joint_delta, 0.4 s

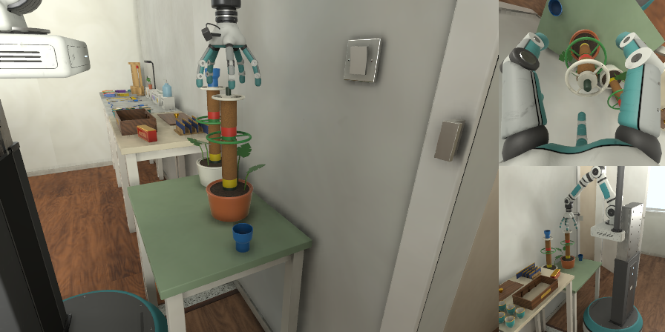R joints -2 21 116 0 42 -77, 533 19 442, 2 0 -100, 18 98 1, 152, tips 0 -83 147, 80 -26 147, 50 68 147, -50 68 147, -80 -26 147. Torso joints 821. Camera 289 -809 510, 33 87 -36, 94 -35 1

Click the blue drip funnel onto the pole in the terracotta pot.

R612501527527479395472t500511499i484505499m490487499r510487499l516505499
